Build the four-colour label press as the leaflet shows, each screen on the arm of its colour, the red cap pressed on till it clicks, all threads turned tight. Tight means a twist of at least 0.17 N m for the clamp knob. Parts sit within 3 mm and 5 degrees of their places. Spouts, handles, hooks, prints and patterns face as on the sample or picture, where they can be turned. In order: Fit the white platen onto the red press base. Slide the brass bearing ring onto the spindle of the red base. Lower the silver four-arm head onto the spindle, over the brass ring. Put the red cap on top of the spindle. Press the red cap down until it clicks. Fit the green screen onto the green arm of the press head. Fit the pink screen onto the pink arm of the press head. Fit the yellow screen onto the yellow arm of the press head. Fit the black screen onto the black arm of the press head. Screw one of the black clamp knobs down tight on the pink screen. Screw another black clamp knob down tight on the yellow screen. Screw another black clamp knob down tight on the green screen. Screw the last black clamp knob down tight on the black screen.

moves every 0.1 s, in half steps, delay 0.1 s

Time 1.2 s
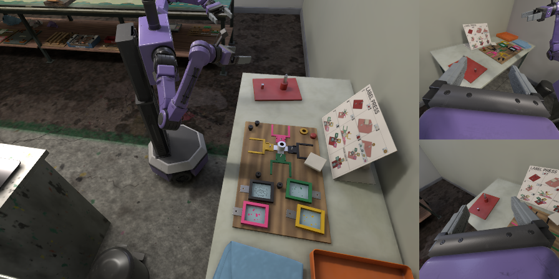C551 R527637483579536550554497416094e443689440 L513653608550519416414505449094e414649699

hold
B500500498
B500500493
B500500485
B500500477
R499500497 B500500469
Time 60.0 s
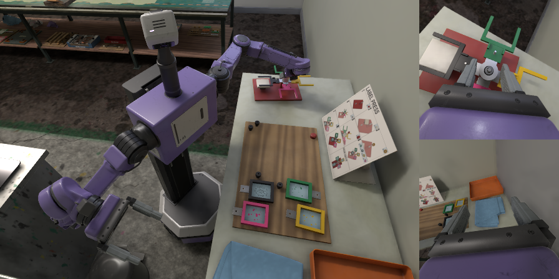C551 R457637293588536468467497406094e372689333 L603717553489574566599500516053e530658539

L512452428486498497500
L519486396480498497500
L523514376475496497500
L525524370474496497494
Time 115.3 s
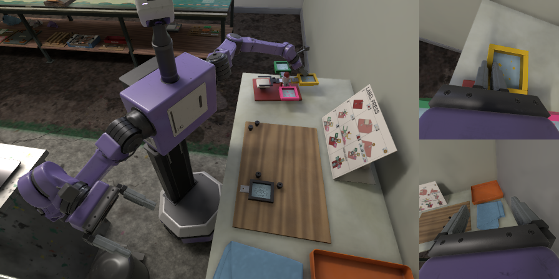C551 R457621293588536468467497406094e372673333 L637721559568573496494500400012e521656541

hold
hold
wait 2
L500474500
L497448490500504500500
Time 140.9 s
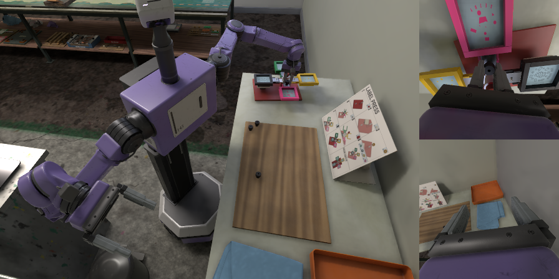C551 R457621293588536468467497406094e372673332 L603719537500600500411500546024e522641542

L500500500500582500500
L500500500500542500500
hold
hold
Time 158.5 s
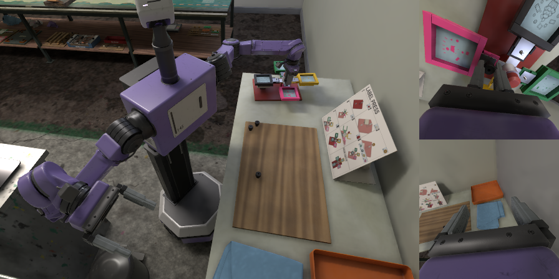C551 R457621293588536468467497406094e372673332 L603718537500600501482499598024e519662541

L500500500500562500500
L500500500500598500500
L500500500500616500500e500470506
L500500500500622500500
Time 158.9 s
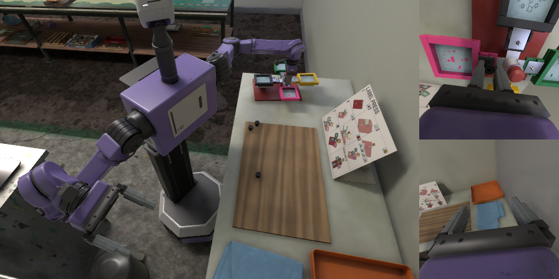C551 R457621293588536468467497406094e372673332 L603718537501600500521499598024e519661541

L500500500500622500500
L500498500500622500500
L501498498502622501500
L501498498502622501500
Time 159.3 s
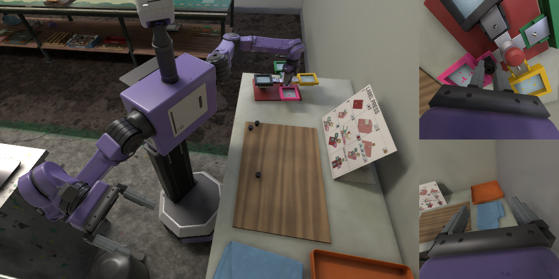C551 R457621293588536468467497406094e372673332 L603719537501600500581500558024e519656542

L501498498500624500500
L499498497500624500500
L499498497500624500500
L499498497500600500500
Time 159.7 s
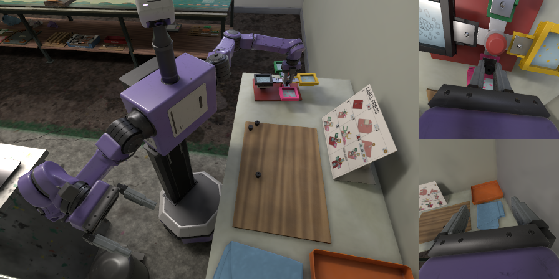C551 R457621293588536468467497406094e372673332 L603719537500600500599500487024e520652543

L501498498500560500500
hold
hold
hold
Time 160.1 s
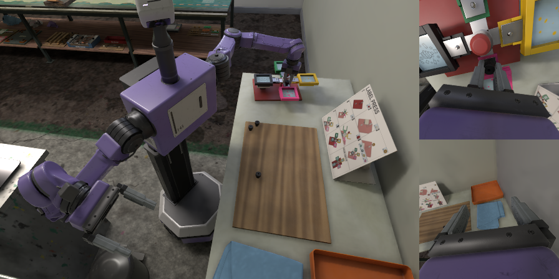C551 R457621293588536468467497406094e372673332 L603719537500600500588500453024e520650543

L499498497500546500490e502484501
L499498497500586500500
L499498497500582500500
hold
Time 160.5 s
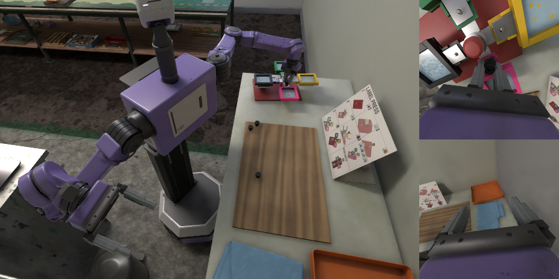C551 R457621293588536468467497406094e372673332 L603719537500600499570499429024e520648543

hold
L501498498500502500500
hold
hold
hold
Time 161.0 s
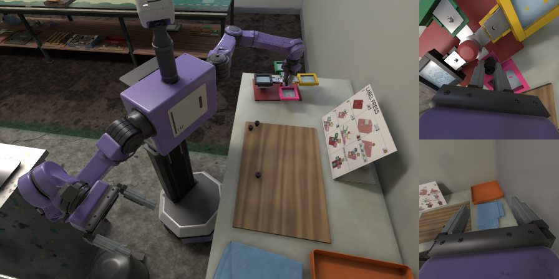C551 R457621293588536468467497406094e372673332 L603719537500600499562500421024e521648543

L501498498500540500500
L501498498500582500500
L501498498500612500500
L500498500500612500500
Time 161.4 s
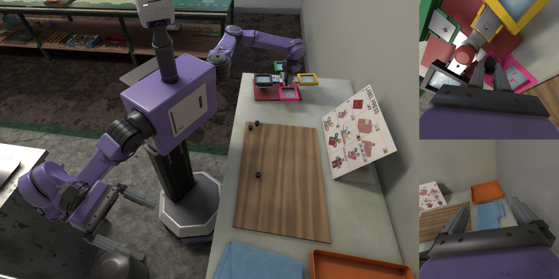C551 R457621293588536468467497406094e372673332 L603719537500600499536500407024e521647543

L500498500500578500500
L500498500500540500500
hold
hold
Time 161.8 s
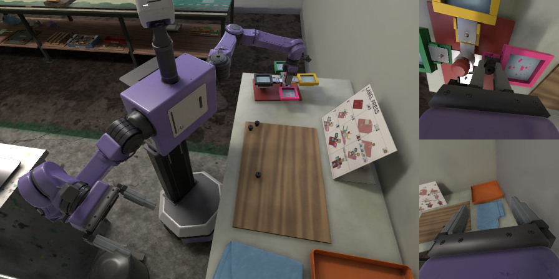C551 R457621293588536468467497406094e372673332 L603719537500600499494499400024e521645542

hold
L500498500500540500500
L498498499500582500500
L498498499501612498500
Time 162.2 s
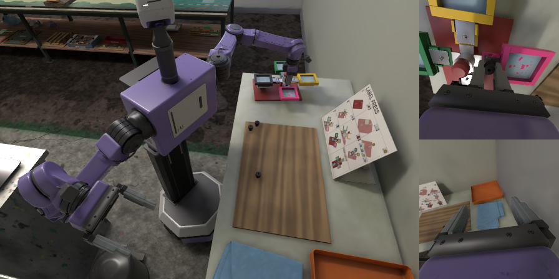C551 R457621293588536468467497406094e372673332 L603719537499600499481499402024e522645542

L500498500501612498500e503484499
L500498500500580500500
hold
hold
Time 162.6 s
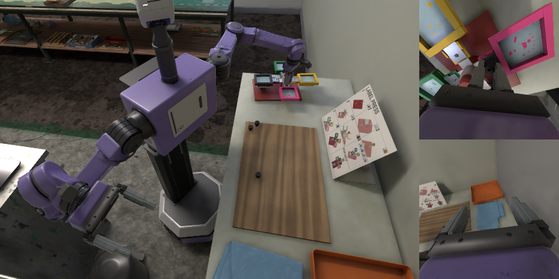C551 R457621293588536468467497406094e372673332 L603719537500600500430499429024e522643542

hold
hold
L498498499500540500500
L498498499500582500500
